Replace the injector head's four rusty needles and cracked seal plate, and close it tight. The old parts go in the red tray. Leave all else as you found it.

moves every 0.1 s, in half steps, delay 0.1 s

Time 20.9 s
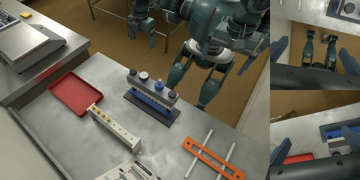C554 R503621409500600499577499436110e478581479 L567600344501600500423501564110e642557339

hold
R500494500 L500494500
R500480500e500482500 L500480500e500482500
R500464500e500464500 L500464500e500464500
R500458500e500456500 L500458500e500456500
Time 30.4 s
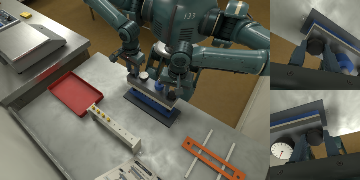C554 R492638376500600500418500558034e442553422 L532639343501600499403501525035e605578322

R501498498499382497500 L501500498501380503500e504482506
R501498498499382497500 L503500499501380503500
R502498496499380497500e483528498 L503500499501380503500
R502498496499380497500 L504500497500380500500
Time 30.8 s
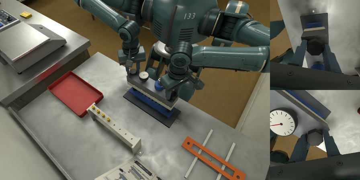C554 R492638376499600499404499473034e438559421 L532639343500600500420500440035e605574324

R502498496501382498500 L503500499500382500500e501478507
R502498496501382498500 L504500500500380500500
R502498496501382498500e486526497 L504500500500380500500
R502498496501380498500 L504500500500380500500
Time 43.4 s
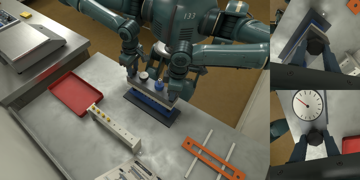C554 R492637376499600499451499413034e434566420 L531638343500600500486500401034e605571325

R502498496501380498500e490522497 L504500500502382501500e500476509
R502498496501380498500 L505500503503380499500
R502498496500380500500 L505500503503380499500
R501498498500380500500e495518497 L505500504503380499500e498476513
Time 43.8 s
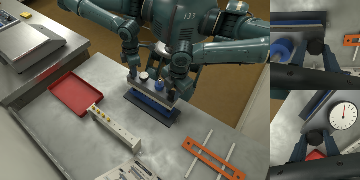C554 R492637376500600499537499407034e432571420 L532638342500600499568499426034e604566327

R501496498500382500500 L505500504504382502500
R502496496500382500500 L503500504504382502500
R502496496500380500500e496516494 L503500504504380502500e497472514
R502496496500380500500 L503500504504380502500
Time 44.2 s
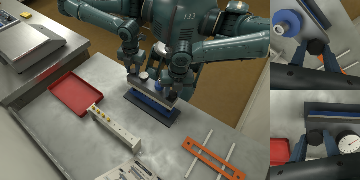C554 R492637376500600500595500470034e431576419 L532638342501600499600499506034e604561329

R501496498500388500500 L502500505502388501500
R501496498498430499500 L500500504502430501500
hold
L501500503
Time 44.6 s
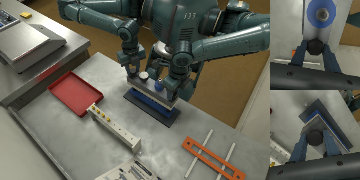C554 R492637376500600500591500542034e430580418 L532638342500600500569500572034e603556332

hold
R502496496500500500510 L501500503500500500510
R501496498500504500500 L501500503500504500500
R501498498500516500500e501490503 L501500503500516500500
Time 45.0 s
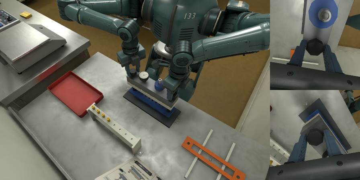C554 R492637375500600500590500544042e430580418 L532638343501600500568500573041e602556332

R500502500500556500500 L499500502500556500500
R500500500500596500500 L500500500499596502500
R502500501500614500500e505478504 L500500500499614502500e509526487
R502500501500616500500 L500500500500618500500
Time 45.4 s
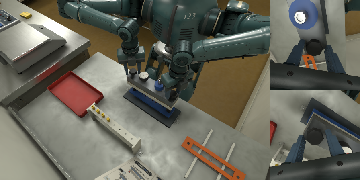C554 R492637375500600499600500495044e430578418 L532638343500600500595500531044e604559331

R499500502500618500500 L498500499500618500500
R499502502500618500500e506478505 L498500499500618500500e502522487
R500502500500618500500 L500500500498618499500
R502500501500618500500 L502500501497618501500
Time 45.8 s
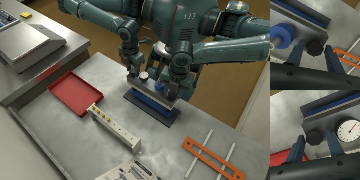C554 R492637375500600499560500420044e431573419 L532638343500600500584500446044e604564328

R500500500501618498500e508476506 L500502500500618500500
R500500500501620498500 L501500498500618500500e502520492
R500498500500618500500 L500500500500618500500
R500500500500618500500 L500500500500618500500
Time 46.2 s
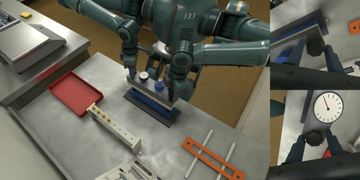C554 R492637375500600500476500403044e433568420 L532638343500600500513500401044e605569325

R500500500500618500500e511474505 L500500500500620500500e501516494
R499500502502618501500 L500500500499618502500
R500500500500618500500 L500500500497618501500
R500500500500618500500e517472506 L500500500498618499500e500516496
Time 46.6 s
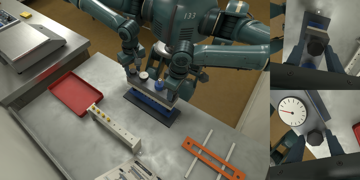C554 R492637375500600500410500457044e436562421 L532638343500600500431500428044e606573324

R500500500500618500500 L500500500500618500500
R500500500500618500500 L500500500500618500500
R500500500502618501500e522466504 L500500500498618499500e498514495
R499500502502618501500 L500500500498618499500
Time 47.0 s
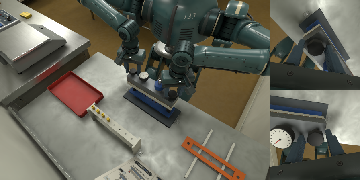C554 R492637375500600499410501543044e439557422 L532638343500600500400500507044e606578323

R502500501500618500500 L500500500500620500500e499512497
R502500501500618500500 L500500500500618500500
R500500500502618501500e534462503 L500500500498618499500
R500500500502610501460 L500500500498610499460
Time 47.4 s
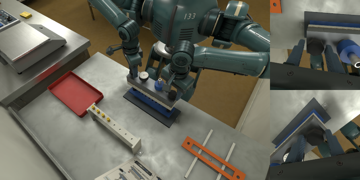C554 R492637375500600499476501597044e445549424 L532638343500600500443500582044e606581322

R500500500500568500460 L500500500500570500460
R500500500500524500461 L500500500500526500460
R498500499500504500500
R498500499500492500500 L500500500500492500500
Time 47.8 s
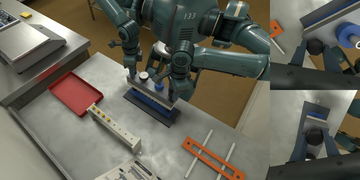C554 R492637375500600500517500598034e449544424 L532638343500600500481500598035e605583321

R498500499500450500500 L500500500500450500500e501488503
R498500499500406500500 L500500500500404500500
R498498499498384499500 L500500500500384500500
R498498499498380499500 L500500500502382501500e500484504
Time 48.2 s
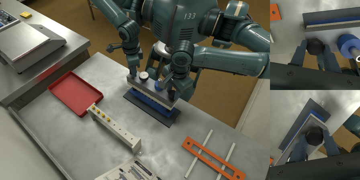C554 R492637375500600500472500596034e446548423 L532638343500600500439500579035e605581322

R499498497498380499500 L501500498502380501500
R499498497498380499500e478530496 L501500498502380501500
R499498497498380499500 L501500498502380501500
R500498496498380499500 L501500498502380501500e504482506
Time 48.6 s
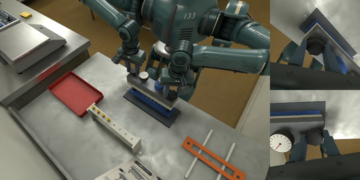C554 R492637376500600500407500538034e440555422 L532638343500600500400500502035e605578323

R500498496498380499500 L503500499502380501500
R500498496499380497500e483528498 L504500497500380500500
R502498496499382497500 L504500497500382500500
R502498496499382497500 L503500499500382500500e501478507
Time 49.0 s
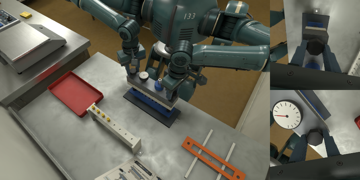C554 R492637376499600500412499452034e436561421 L532638343500600500435500424035e605574324

R502498496499380497500 L504500500500380500500
R502498496499380497500 L504500500500380500500
R502498496501380498500e491524496 L504500500500380500500e502478510
R504498497501380498500 L506500501502382501500
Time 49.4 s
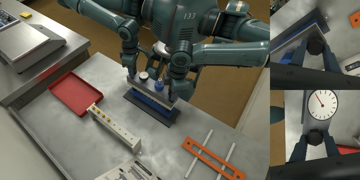C554 R491637376499600499482499402034e433568420 L531638343500600500519500402035e605570325

R504498497501380498500 L505500503502382501500
R504498497500380500500e494520495 L505500503503380499500e498474513
R504498497500382500500 L505500503503380499500
R503498499500382500500 L505500504504380500500
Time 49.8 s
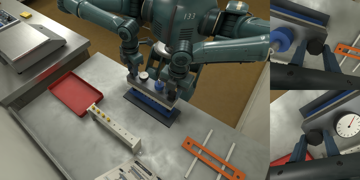C554 R492637375500600499565499424034e431572420 L532638342500600499588499453035e605565327

R503498499500380500500e495516496 L503500504504380502500
R501498498500380500500 L503500504502380501500
R501498498499380502500 L503500504502382501500e496470518
R501496498499388502500 L502500505502390501500
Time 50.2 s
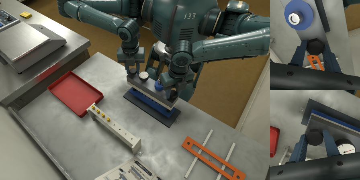C554 R492637375500600500600500503034e430577419 L532638342501600499592500539035e603560330

R501498498500430500500 L500500504502430501500
L501500503502474501500
R501498498499496502500
hold
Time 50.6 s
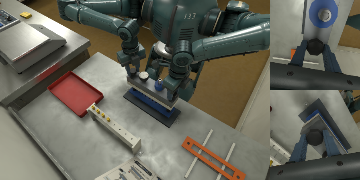C554 R492637376500600500590500544034e430580418 L532638342501600499568500573035e603556333

R501498498498502499510 L500500504502502501510
R501498498497504501500 L500500504502506501500
R500498500499516502500 L499500502499516502500
R499500502502554501500e504484502 L501500498499554502500
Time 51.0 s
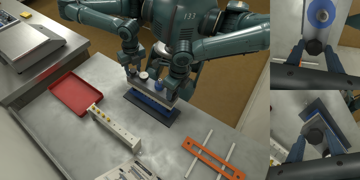C554 R492637375500600499591500542044e430580418 L532638343500600500570500571045e603556332

R500500500501596498500 L500500500500596500500
R500500500500614500500 L500500500500614500500
R500500500500618500500e505478504 L498500499500618500500e504524487
R500500500500618500500 L500500500497618501500
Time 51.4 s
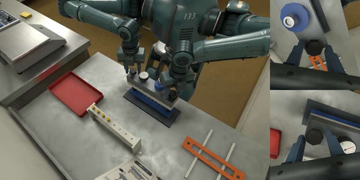C554 R492637375500600499597500474044e430577418 L532638343500600500599500510045e604561330

R500500500500618500500 L500500500497618501500
R500500500501618498500e506478505 L500502500500618500500
R500500500501618498500 L501500498500618500500
R499500502500618500500 L500500500498618499500e502518492
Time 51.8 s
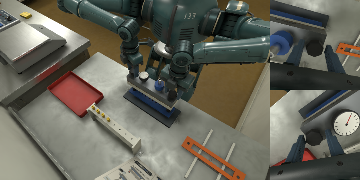C554 R492636375500600499541499409044e432572419 L532638343500600500571500429045e605566327

R500500500500618500500e509476504 L500500500498618499500
R500500500500618500500 L500500500500618500500
R500500500500618500500e512474503 L500500500500618500500
R502500501500618500500 L500500500500618500500
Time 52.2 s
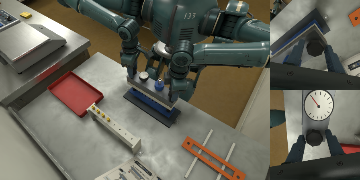C554 R492637375500600499455499411044e433567420 L532638343500600500490500400045e605570325

R500500500500618500500e513472504 L500500500500618500500e503514495
R500500500500618500500 L500500500500618500500
R500500500500618500500 L500500500499618502500
R499500502500618500500e517470506 L500500500500618500500e500516496
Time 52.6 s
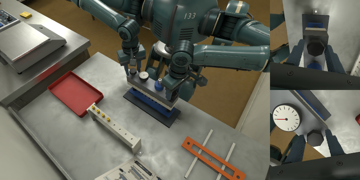C554 R492637375500600499402499478044e436561421 L532638343500600500417500445045e605574324

R499500502500618500500 L500500500498618499500
R500500500500618500500 L500500500498618499500
R500500500501616498500e524466505 L500502500500618500500e501514498
R500500500500618500500 L498500499500618500500
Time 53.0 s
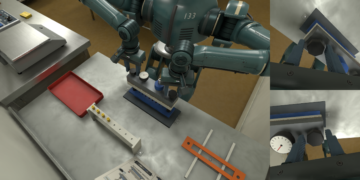C554 R492637375500600499421501562044e440555423 L532638343500600500404500529045e605578322

R502500501502618501500 L500500500498618499500
R502500501502618501500 L500500500498618499500
R498500499500610500460 L500500500500610500460e501510498
R500500500500568500460 L500500500500570500460
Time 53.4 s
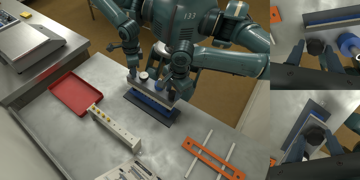C554 R492637375500600499497501600044e446547424 L532638343500600500461500592045e605582321

R500500500500524500460 L500500500500526500460
R500500500500504500464 L500500500500504500490
R500500500500492500500 L500500500500490500490
R500500500500450500500 L500500500500450500490
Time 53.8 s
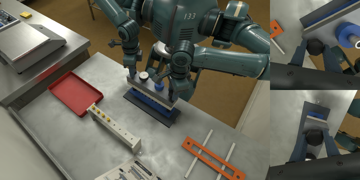C554 R492637375500600499517501598034e448545424 L532638343500600500481500598035e605582321

R500498500500406500500e476526495 L500500500500406500500
R501498498500384500500 L500500500500384500500
R501498498500380500500 L500500500502382501500e500484504
R501498498498380499500 L501500498502380501500
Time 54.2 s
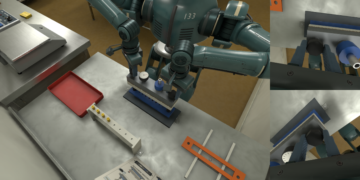C554 R492637375500600499451500587034e444550423 L532638343500600500423500564035e605581322

R501498498498382499500 L501500498502380501500
R501498498500382500500e479528497 L501500498502380501500e504482506
R501498498500382500500 L501500498502380501500
R501498498499382497500 L503500499502382501500
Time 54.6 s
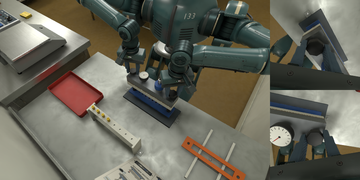C554 R492637376499600499401499517034e439557422 L532638343500600500402500480035e605577323

R501498498501380498500e484528497 L503500499499380502500e504482506
R502498496500380500500 L503500499500380500500
R502498496499382497500 L503500499500380500500
R502498496499382497500e487524498 L504500500500380500500e503478508
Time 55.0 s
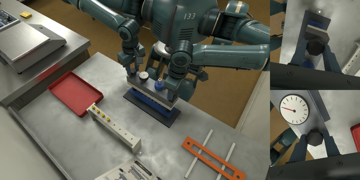C554 R492637376499600500425499434034e435563421 L532638343500600500454500411035e605573324

R502498496500380500500 L504500500500380500500
R502498496500380500500 L504500500500382500500
R502498496500382500500e490522497 L504500502502382501500e500476509
R502498496500380500500 L504500502502380501500
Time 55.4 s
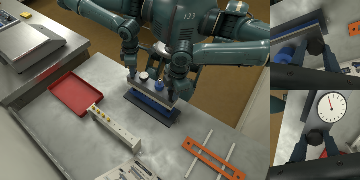C554 R492637376499600499504499400034e433569420 L532638343500600500540500408035e605569325

R502498496500380500500 L504500502503382499500
R502498496500382500500e495518497 L504500502503382499500e498476513
R502496496500382500500 L503500504502380501500
R501496498500382500500 L503498504502380501500
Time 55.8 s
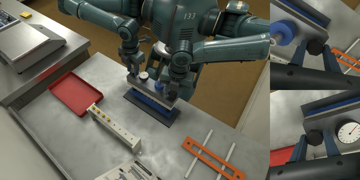C554 R492636376500600499580500440034e431574419 L532638342500600499596500473035e604564328

R501496498500380500500e495516497 L503496504503382499500
R501494498500380500500 L501494503503382499500
R501494498498390499500 L501494503503390499500e493468519
R501496498498430499500 L501496503502430501500
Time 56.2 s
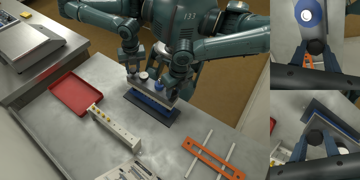C554 R492635375500600500597500524034e430578418 L532637343500600500582500557035e604558331

L501498503500474500500
hold
hold
R496482498500504500500 L499482497502504501500
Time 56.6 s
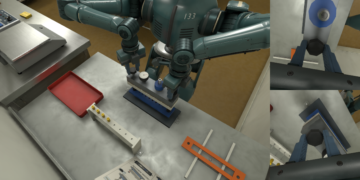C554 R492635375500600500590500544034e430579418 L532637343500600499568501573035e603555333

R489466495500510500500 L498466490502510501500
R476472490500522500500 L496472476500522500500
R464490487500532500500e494490522 L493488461498532499500
R457500483502536501500 L490498453500536500500
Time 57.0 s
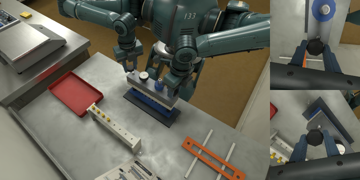C554 R488630374500600499594500534034e429578420 L532632339500600500576500565035e605555333

R457500483502538501500 L490500453500538500500
R457502483499538502500 L492502454499538502500
R455504482499538502500 L492504454497536501500
R457508483500536500500 L493508452498534499500
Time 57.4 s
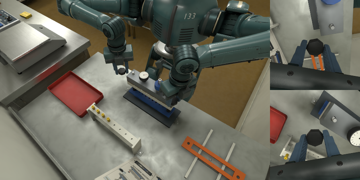C554 R479630370500600499600500506034e427578425 L530632329500600500591500542035e605560330

R457516483500532500500 L492516454500532500500
R459526484500528500500 L491526455499528502500
R461536483500524500500 L492538458499524502500
R462556486500516500500 L493560461500516500500
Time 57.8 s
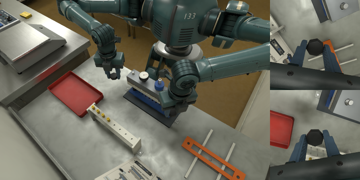C554 R469635367500600500598500483034e426580427 L528636319500600500598500520035e603565327

R466578488500510500500e491532505 L493580463498508499500
R472592489e494534499 L493594470
R480600490e497538492 L495600478
R489604495 L498602486e478544487
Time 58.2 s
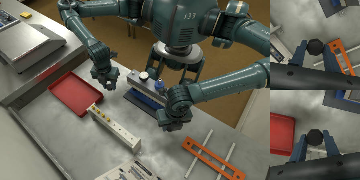C554 R462652364500600500597500476034e424587428 L526655312500600500599500514035e599574323

R495604497 L499602493e477544489
R500594500 L499592497e476544490
R502580501 L500578500e481540493
R500556500 L500556500e487530496
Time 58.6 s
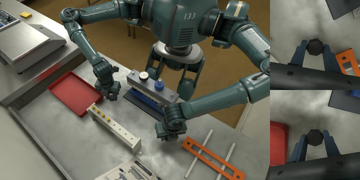C554 R461674363500600500597500476034e424596425 L526676310500600500599500514035e594584321

R500538500 L500538500
R500518500 L500518500
R502504501498500499518 L500504500502500501517
L500498500
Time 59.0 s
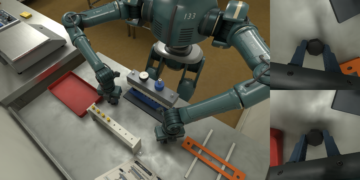C554 R461681363500600500597500476035e425600423 L526683310500600500599500514035e591589320

L500498500500500500500
hold
hold
hold
R498472499 L500472500
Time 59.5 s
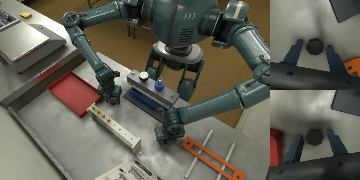C554 R461681363500600499597500476052e424600424 L526683310500600500599500514052e592589320

R497444501502504501500 L499444502500504500500
R497426516500528500503 L500428504500526500503
R496422531500554500507 L501424507500554500506
R492424543500578500500 L499426511500578500500
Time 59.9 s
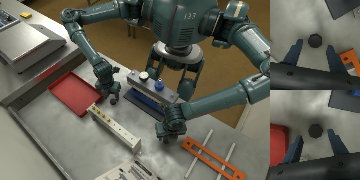C554 R461671365500600499595500468055e423596427 L526673311500600500600500507054e594584321

R490430553501594498504 L497432512500594500504
R488434556501600498500e491472564 L498436513500600500500e513476506
R491434556502602501504e494472562 L498434513500602500504e510472507
R491432556502602501500e497476561 L498434513498602499500
